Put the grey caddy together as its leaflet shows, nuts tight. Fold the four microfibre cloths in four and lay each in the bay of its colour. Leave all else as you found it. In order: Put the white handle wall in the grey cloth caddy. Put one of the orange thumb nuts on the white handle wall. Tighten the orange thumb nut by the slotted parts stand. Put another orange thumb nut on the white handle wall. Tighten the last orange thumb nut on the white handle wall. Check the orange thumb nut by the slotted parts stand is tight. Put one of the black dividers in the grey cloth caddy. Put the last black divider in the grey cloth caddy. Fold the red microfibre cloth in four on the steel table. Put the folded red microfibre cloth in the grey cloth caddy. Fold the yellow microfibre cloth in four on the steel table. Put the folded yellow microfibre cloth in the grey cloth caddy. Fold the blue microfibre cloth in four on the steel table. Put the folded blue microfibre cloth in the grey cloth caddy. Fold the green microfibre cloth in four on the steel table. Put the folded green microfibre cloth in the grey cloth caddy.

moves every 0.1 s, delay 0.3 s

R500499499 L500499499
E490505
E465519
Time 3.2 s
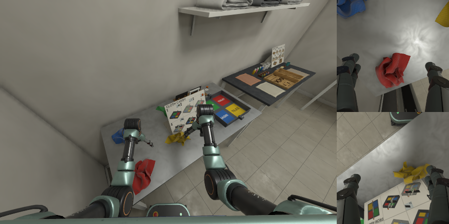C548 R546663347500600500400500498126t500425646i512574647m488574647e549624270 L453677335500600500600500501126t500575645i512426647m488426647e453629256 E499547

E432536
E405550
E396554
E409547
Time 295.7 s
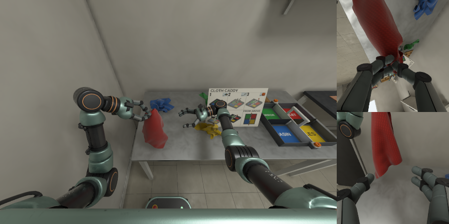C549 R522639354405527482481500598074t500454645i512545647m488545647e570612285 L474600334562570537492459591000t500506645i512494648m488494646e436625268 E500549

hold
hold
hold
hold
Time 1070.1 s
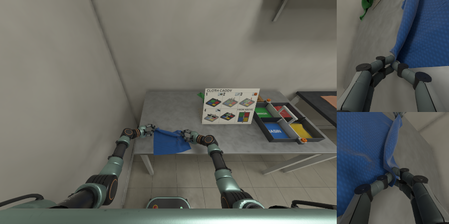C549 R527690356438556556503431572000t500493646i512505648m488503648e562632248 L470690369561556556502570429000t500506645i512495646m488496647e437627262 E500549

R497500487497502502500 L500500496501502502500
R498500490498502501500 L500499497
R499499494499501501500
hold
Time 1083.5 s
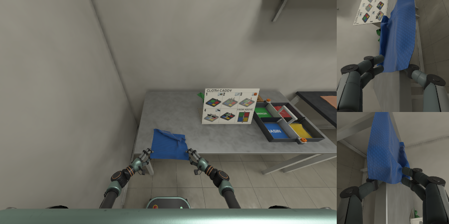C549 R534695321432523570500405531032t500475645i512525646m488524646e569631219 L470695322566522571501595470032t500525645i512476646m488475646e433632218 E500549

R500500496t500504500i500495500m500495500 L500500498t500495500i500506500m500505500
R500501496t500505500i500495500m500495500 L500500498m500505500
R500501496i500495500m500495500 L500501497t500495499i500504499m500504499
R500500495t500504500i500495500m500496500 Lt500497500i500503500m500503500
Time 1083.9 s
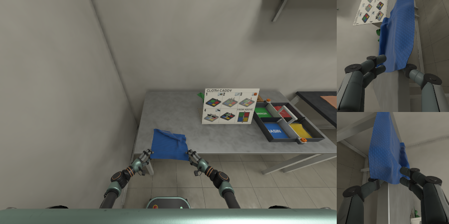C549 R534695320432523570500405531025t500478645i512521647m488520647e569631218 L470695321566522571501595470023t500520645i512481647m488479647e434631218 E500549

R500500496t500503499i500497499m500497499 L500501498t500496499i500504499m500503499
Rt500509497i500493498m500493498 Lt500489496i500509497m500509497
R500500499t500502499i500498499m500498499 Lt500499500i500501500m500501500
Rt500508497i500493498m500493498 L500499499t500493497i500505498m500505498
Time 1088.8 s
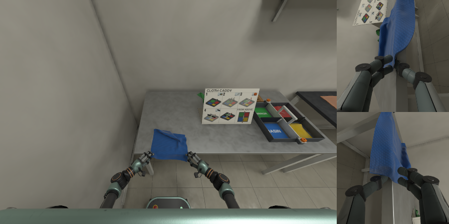C549 R534697318432523570500405531017t500482645i512517646m488516646e569631218 L470696320566522571501595470000t500509647i512492649m488493648e434631218 E500549

R496499500t500501500i500500501m500500501
Rt500505499i500496499m500496499
Rt500498502i500500501m500501501
Rt500502500i500497499m500497499
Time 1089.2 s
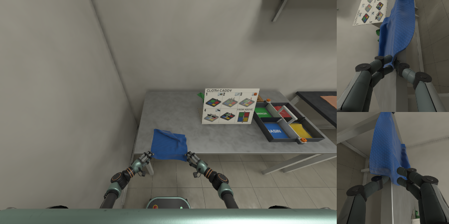C549 R532696319432523570500405531013t500485645i512515646m488515646e568631217 L470696320566522571501595470000t500509647i512492649m488493648e434631218 E500549

Rt500498501i500500501m500501501
Rt500504500i500496500m500496500
hold
Rt500504500i500495500m500495500
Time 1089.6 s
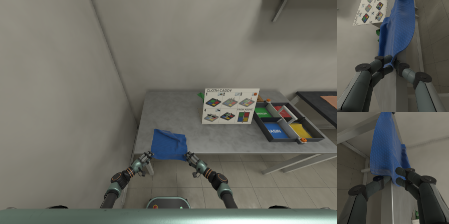C549 R531696319432523570500405531010t500486645i512513646m488513646e568631217 L470696320566522571501595470000t500509647i512492649m488493648e434631218 E500549

Rt500504500i500495500m500496500
Rt500504500i500495500m500496500
Rt500504500i500495500m500495500
Rt500504500i500495500m500495500
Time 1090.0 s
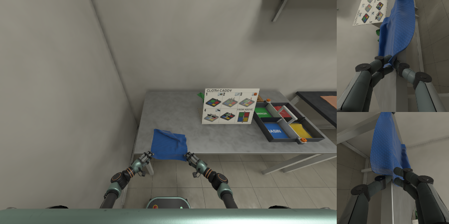C549 R531696319432523570500405531002t500490645i512509647m488509646e568631217 L470696320566522571501595470000t500509647i512492649m488493648e434631218 E500549

Rt500505500i500494500m500495500
Rt500504499m500494499
Rt500508496i500492496m500493497
Rt500515492i500487493m500488494
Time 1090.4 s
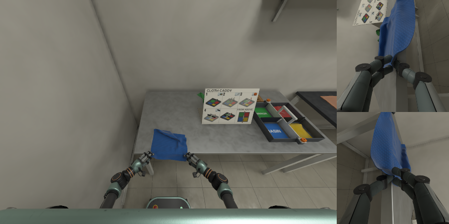C549 R531696319432523570500405531000t500492647i512506648m488506648e568631217 L470696320566522571501595470000t500509647i512492649m488493648e434631218 E500549

Rt500520490i500484492m500485493
Rm500486493
hold
Rt500517491
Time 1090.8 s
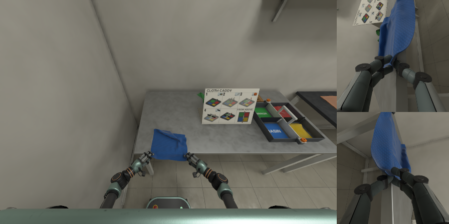C549 R532696319432523570500405531000t500494646i512504647m488503647e568631217 L470696320566522571501595470000t500509647i512492649m488493648e434631218 E500549

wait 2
R499490502496500500500 L500491501496500500500
R499480505492500500500 L499481503492501500500
R499470507489500499500 L498471505489500500500
R499465508487500499500 L497467505487500500500
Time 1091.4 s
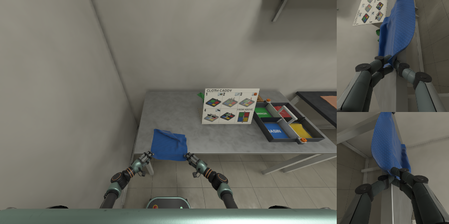C549 R531695319432524570500406533000t500495646i512504647m488503647e568631216 L470695320566524571501595468000t500509647i512492649m488493648e433631217 E500549

R498462509487501500500 L497465505486500500500
R498462509486501500500 L497464506486500500500
R499462507486500500500 L499463505486500499500
R500462505485500500500 L500462504485500499500
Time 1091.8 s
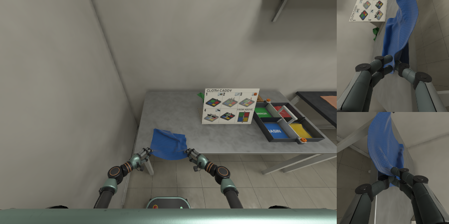C549 R531682322433536565499412548000t500495646i512504647m488503647e570630212 L469683323567536565500588452000t500509647i512492649m488493648e430630212 E500549

R500462503485500501500 L500461503485500499500
R500462503485500501500 L500461504485500500500
R501463503486500500500 L500463503486500500500
R500462503486501500500 L500462504486500500500
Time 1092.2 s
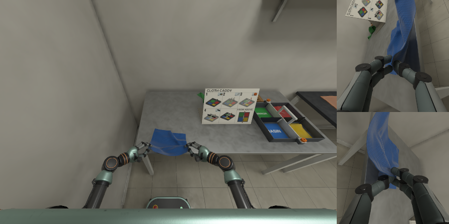C549 R531667324433549556499424565000t500495645i512504648m488502647e573629213 L468668324567548557500576435000t500509647i512492649m488493648e426629212 E500549

R500462503486501500500 L500462503486500499500
R500461502486500501500 L500461502485500499500
R500461499486499501500 L500461499485500500500
R500460496486500500500 L500460497486500500500
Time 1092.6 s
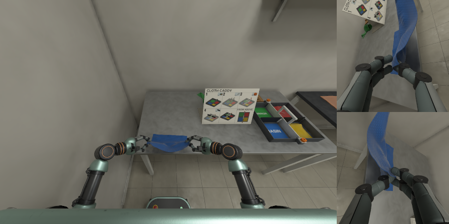C549 R531652326434559546500439579000t500495645i512504648m488502647e577630221 L468653325567558546500562421000t500509647i512492649m488493648e422630220 E500549

R499460495486500500500 L500460495486500500500
R499462494486500500500 L500462493486501500500
R499474486486499500500 L500473486487501500500
R500486478488500500500 L500485478488500499500
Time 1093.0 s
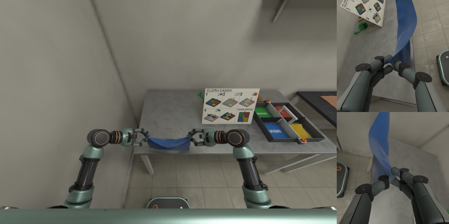C549 R531637324434567533500455589000t500496645i512504648m488502646e580630233 L468637324567567534501545410000t500509647i512492648m488493648e418630233 E500549

R500497474491500501500 L501496474490500499500
R500501475493500501500 L501501475493500500500
R500502484 L501502484
hold
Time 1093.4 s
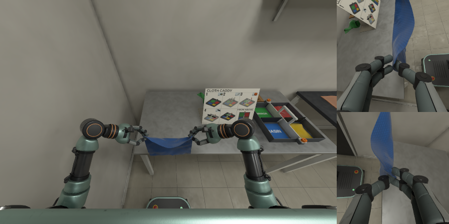C549 R531630317434571522500471596000t500496645i512504648m488502646e584629237 L468630317567571522501529404000t500509647i512492648m488493647e414629237 E500549

R500500500
hold
hold
hold
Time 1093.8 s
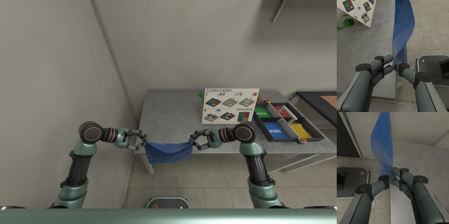C549 R531631314433572519500474597000t500496645i512504648m488502646e585629236 L468631314567572520501526403000t500509647i512492648m488493647e414629235 E500549

L500498497
R500499498 L500498497
L500499498499500500500
hold
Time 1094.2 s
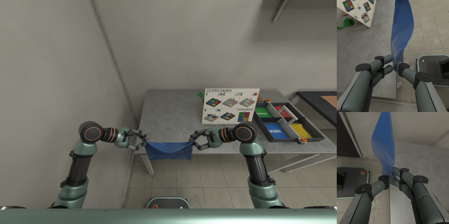C549 R531631313433572519500474597000t500496645i512504648m488502646e585629235 L468631313567572520500526403000t500509647i512492648m488493647e414629235 E500549

hold
hold
hold
R501508498 L499508498
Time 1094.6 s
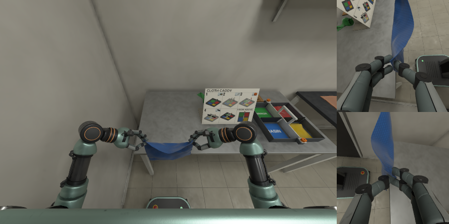C549 R531631313433572519500474597000t500496645i512504648m488502646e585629235 L468631313567572519500525403000t500509647i512492648m488493647e414629235 E500549

R502519497 L498518498501500500500
R502528496500499500500 L498528497
R502531497 L498531497
R502531501 L499532501
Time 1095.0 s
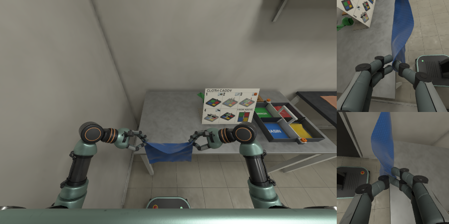C549 R531633313433572519500474597000t500496645i512504648m488502646e585629234 L468633313567572519500525403000t500509647i512492648m488493647e414629234 E500549

R502528508 L499528507
R501521518 L499521518
R501515527 L499514528
R500510532 L500510532501500500500
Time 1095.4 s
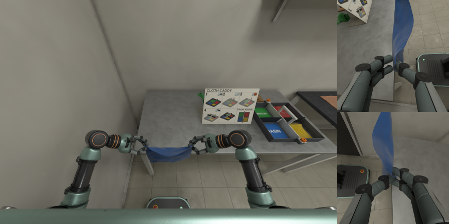C549 R532647314433572519499474597000t500496645i512504648m488502646e582630229 L468647314567572519500526403000t500509647i512492648m488493647e418630228 E500549

R500509533501500500500 L500509532502500500500
R500507533503500500500 L500507533503500500500
R500504532505500500500 L500504532505499500500
R500503532506501499500 L500503532505499500500
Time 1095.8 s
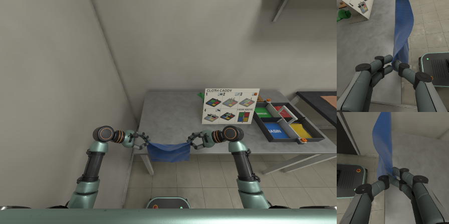C549 R532652326433572519499474597000t500496645i512504648m488502646e576631239 L467652326567571520500527404000t500509647i512492648m488493648e423631238 E500549

R500504533506501499500 L500504533505500500500
R499506533505500500500 L500505534506500500500
R500507533505500500500 L499507533506500501500
R500508532506500500500 L500508532506499501500
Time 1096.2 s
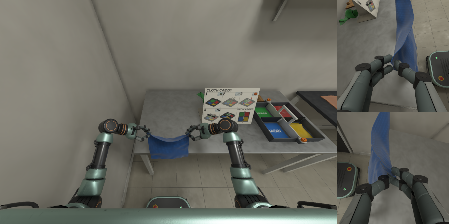C549 R532655340433570524499467594000t500496645i512504648m488502646e572630249 L467654340568570524500533406000t500509647i512492648m488493648e426630248 E500549

R500509532507501500500 L500508532506499500500
R500509531506501500500 L500509531506500500500
R500510530506500500500 L499510531506500500500
R500512531506500500500 L500512531506499500500
